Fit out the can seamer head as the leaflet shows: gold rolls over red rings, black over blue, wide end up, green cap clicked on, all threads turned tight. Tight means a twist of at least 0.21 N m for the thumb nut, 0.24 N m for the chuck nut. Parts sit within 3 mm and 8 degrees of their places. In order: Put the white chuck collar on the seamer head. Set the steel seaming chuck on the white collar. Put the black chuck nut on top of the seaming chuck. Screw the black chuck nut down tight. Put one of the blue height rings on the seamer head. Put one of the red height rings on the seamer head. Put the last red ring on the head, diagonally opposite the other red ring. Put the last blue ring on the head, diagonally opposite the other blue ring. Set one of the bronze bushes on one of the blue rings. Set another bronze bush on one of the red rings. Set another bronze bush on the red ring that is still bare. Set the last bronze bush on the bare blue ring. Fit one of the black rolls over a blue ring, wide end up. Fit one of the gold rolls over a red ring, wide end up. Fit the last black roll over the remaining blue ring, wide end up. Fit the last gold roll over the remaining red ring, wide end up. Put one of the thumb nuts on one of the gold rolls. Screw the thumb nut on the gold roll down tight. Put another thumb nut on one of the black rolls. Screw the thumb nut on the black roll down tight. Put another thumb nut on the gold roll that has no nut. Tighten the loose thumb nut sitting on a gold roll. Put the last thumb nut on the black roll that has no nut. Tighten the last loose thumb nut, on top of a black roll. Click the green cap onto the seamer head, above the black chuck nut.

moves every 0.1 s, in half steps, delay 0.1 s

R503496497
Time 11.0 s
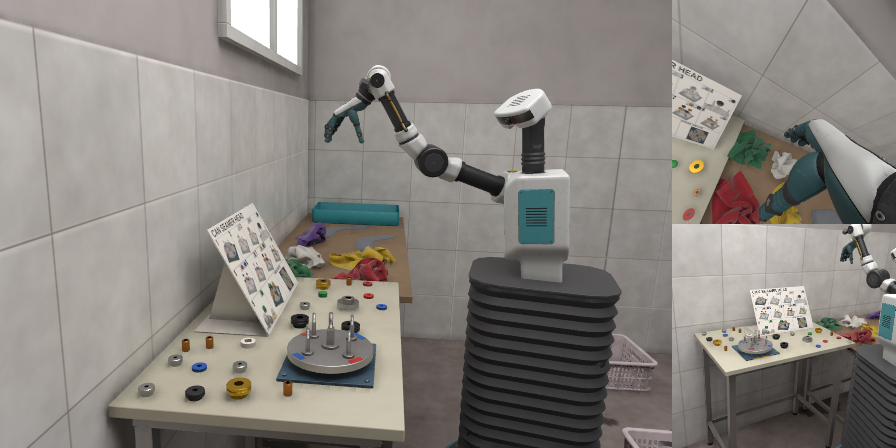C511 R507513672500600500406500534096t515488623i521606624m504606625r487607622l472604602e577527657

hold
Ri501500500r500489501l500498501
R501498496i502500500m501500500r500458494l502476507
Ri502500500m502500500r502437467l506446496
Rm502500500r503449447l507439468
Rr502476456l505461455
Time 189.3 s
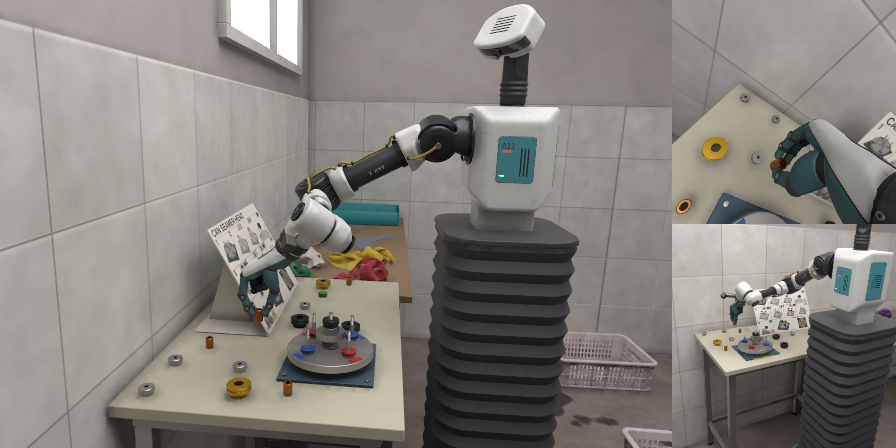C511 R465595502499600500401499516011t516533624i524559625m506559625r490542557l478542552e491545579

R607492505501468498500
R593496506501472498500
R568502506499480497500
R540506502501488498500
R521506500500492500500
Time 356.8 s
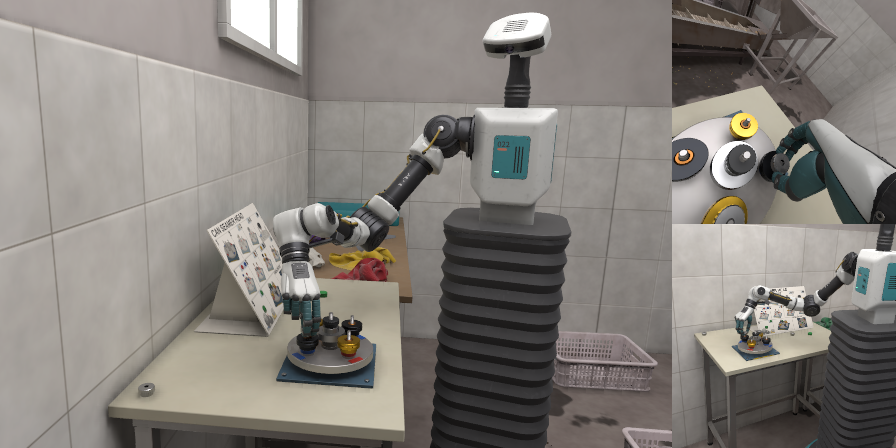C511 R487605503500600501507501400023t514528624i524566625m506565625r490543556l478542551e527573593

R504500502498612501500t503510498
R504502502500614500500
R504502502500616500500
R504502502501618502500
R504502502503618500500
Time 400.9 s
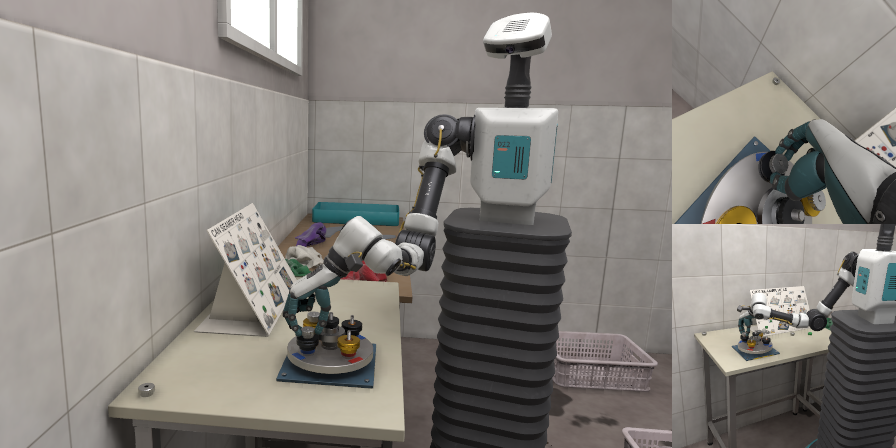C511 R488606503500600500400500494025t515526625i524566626m506566625r490540566l478539560e554579570

R503498500500500500500t502524493i498486496m500491496r500501498l501500498
R503496500t504537484i497480493m499485492r500500497
R503496500t505539482i497479492m499483492r500500497l501500497
R502496499500506500500t505533486i497481493m500486494r500500497
R502496499500532500500t505530488i497482494m501487495r500500497l501500497
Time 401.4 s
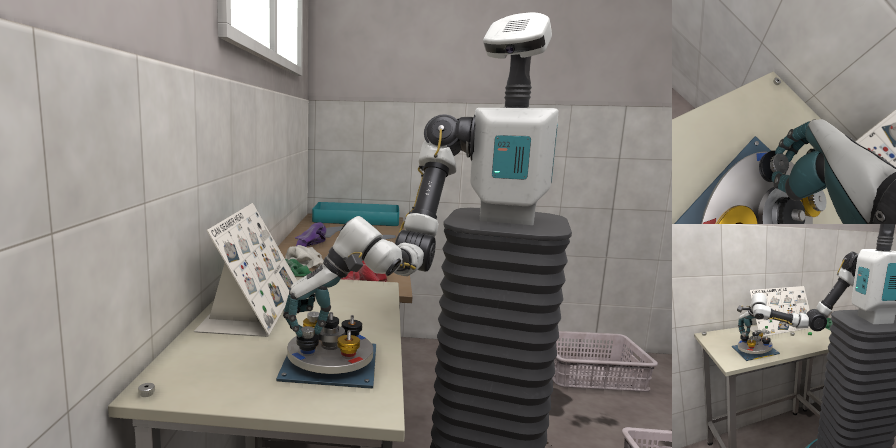C511 R488606503500600500400500494020t514529624i525565626m505564624r490540563l479539557e554579570

R502496499500560500500t505529488m500489495r500500497
R502496499500576500500i496483494m499488495r500500497l500500498
R500496500500580500500t508526490i496485495m499488495r500500497l500500498
R501496502501580502500t510524492i496487496m500488496l500500498
R502496506503574500500t513522493i497490497r500501498l500501498
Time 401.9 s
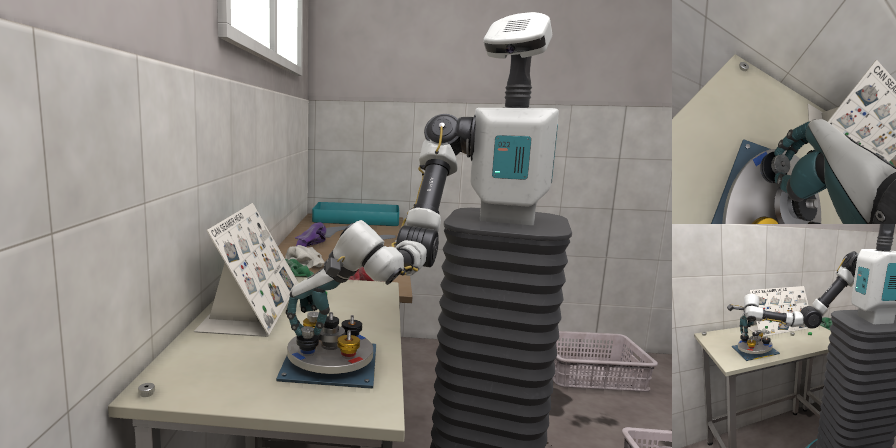C511 R487606502500600499409500541019t508529623i525562625m506566625r491540559l479539554e553573559

R505496506502550499500t515522493m500488495
Rt516521494i497492497l500501499
Rt517520494m499489495r499501499l500501499
R501496502i497489496
Rt515522493i497487496m499492497r499501499l500501499
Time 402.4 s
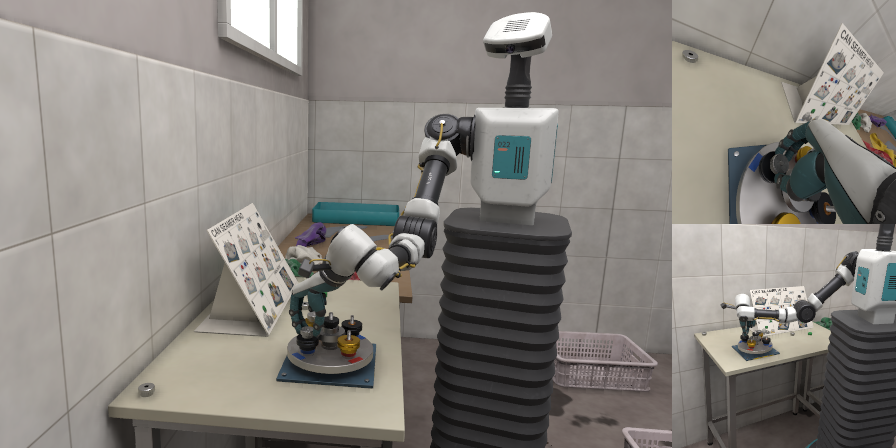C511 R488606503500600500429500570020t510529624i524565626m506564624r490541557l479541551e550565552

Rt514524492i497485495m500491497r500502499
Rt515526491i497484495
Rt508514497i499492498m500495498r500501500
Rt500499500i500501500m499500500r500499500
Rt500498500i500502500m500502500
Rt501496500i499505500m500504500r500499500
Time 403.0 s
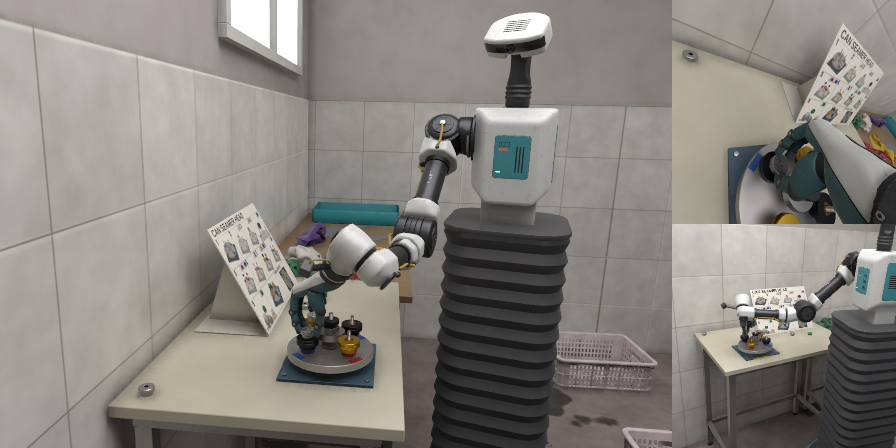C511 R488606503500600500429500570022t509527624i525565626m506564624r490542556l478542551e550565552

Rt503494500i499507500m500507500r500499502l500499502
Rt505495500m500508500r500499506l500499503
Ri500503500m500504501l501497504
Rt503500501l501499505
R504490502i500499500r500500502
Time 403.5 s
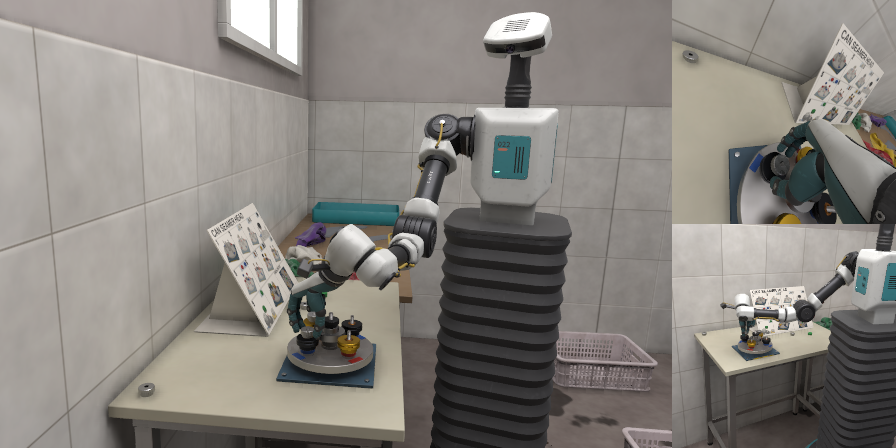C511 R487606503500600500429500570037t514521624i524572626m506573625r490541561l479539554e550565552

R504480502r500500502l500500503
R503466503500494500500r500500502
R499452506500482500500r500500502l500500502
R499452514500464500500r500500502
R501464523500446500500
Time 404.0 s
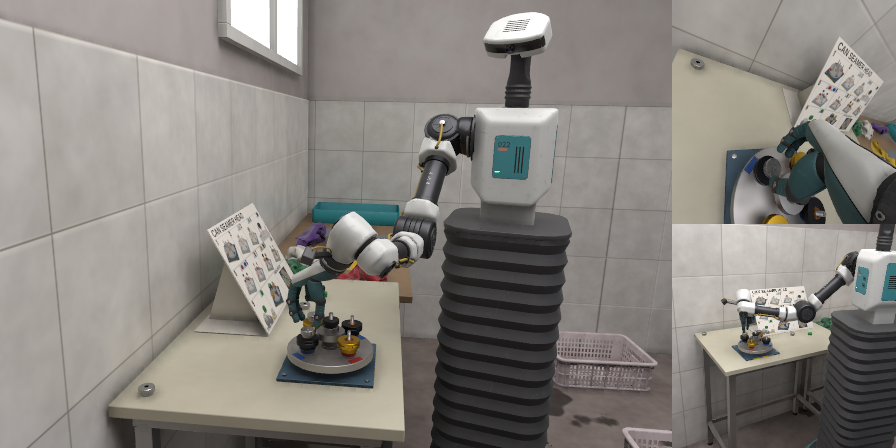C511 R487599504500600500423500564035t515522625i524572626m506572625r490541564l478539559e550566553

R503480532498434501500
R504488536498428501500
R505492537500428500500
R507496541501428502500
R509502549500430500500
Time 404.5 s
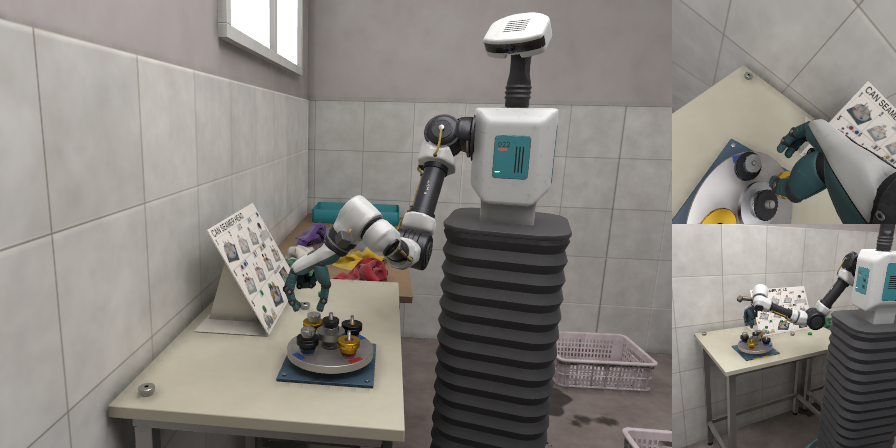C511 R487596512500600500401500511035t515522625i524572626m506572625r490541565l478539559e551578569

R513506560500432500500
R516508557500446500500
R513510544500468500500
R509512526
R506510511
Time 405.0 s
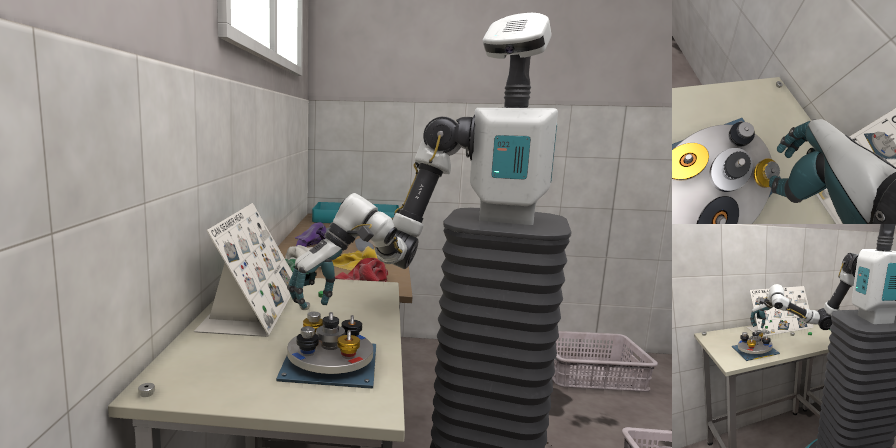C511 R490599525500600500406500466035t515522625i524572626m506572625r490541565l478539559e546584598

R504506502500500500500
hold
hold
hold
hold
hold
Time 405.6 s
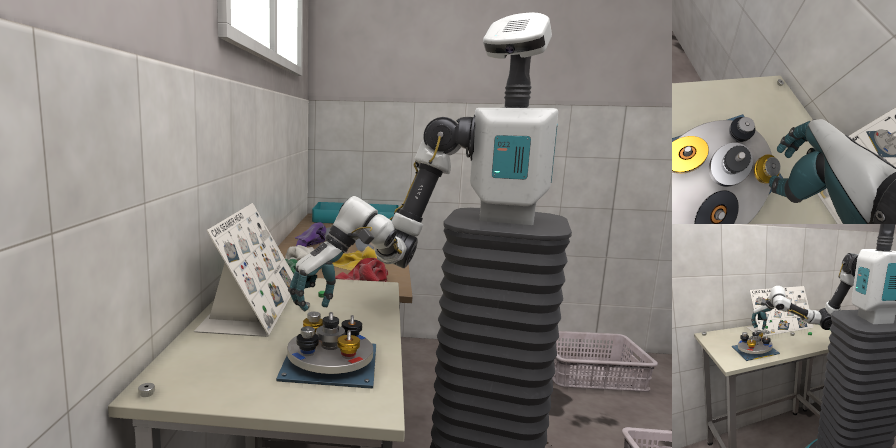C511 R490600525500600500406500466035t515522625i524572626m506572625r490541565l478539559e546584599

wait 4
R502498499
hold
hold
hold
R504508499
R504520499
R504524499499500498500
R502522499
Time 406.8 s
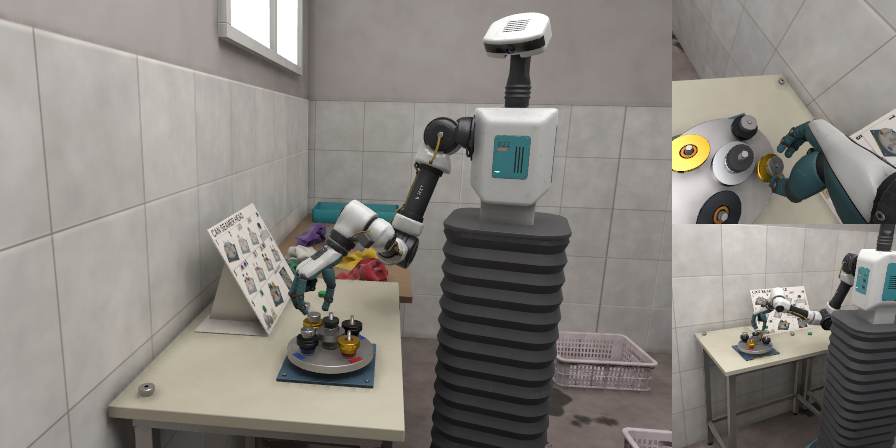C511 R490603525500600500406500466035t515522625i524572626m506572625r490541565l478539559e547585599

R502516499
R503510500t500506500i500494500m500494500
R503504500m500490500
Rt500506500i500494500m500495500
Rt500506500i500494500m501500500
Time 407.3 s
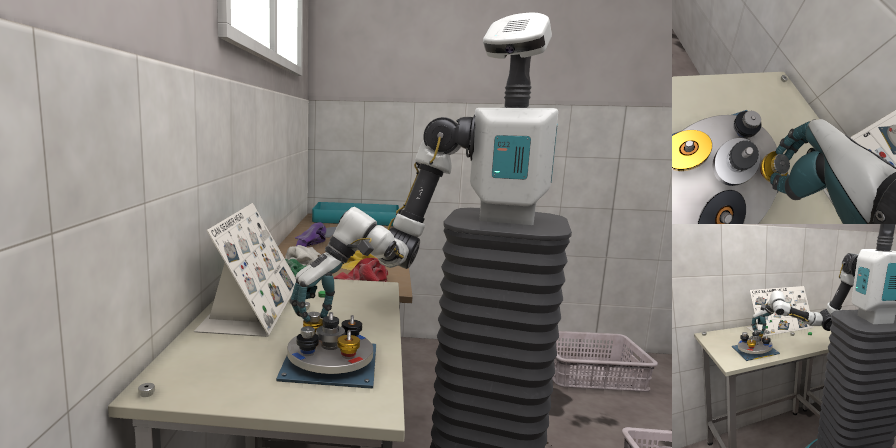C511 R490606525500600500406500466025t515526625i524567626m506566626r490541565l478539559e548585600

Rt501514496i499492498m500493497r500500499l500500499
Rt503527490i498487495m500486494r500500497l501500497
R503498500498506501500t502523492i498489496m499488495
R502496499498532501500t502520493m500490496r500500497
R502496499501560502500t502519494i498490497r500500497l501500498
R502496499503576500500t503521493m500490496l500500498
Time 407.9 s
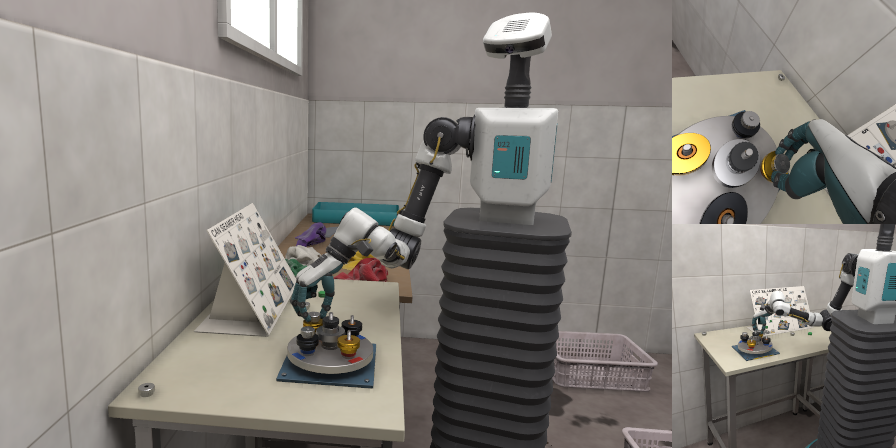C511 R490606525500600499402500480021t513529624i524565625m506566625r490541562l479539556e552586594

R501496502503578500500t507523492i498489496m499487495r500500497l500500498
R501496504500580500500t510526491i498488496m499485494l500500498
R501496504500576500500t514527490m499484494r500501497l500501498
R503494500500550500500t515527490i497488496l500501498
Rt517526491m499488495l500501498
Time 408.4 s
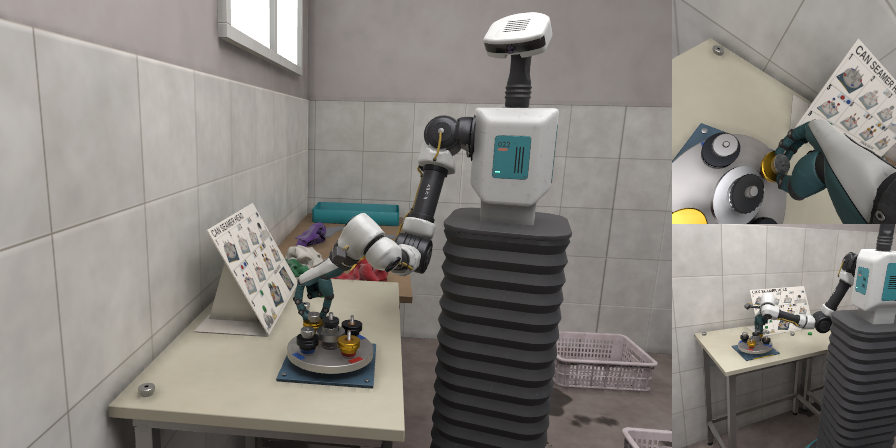C511 R490607525500600499410500544019t506530623i525564625m507565625r490541558l479540553e554582578

Rt519525491r499501498
R503494500500502500500t519524491i497489496m498488495l500501499
Rt517523492i497490497m499489496r499501499
Rt513522492
Rt512524491i497489496m500488495r500501500
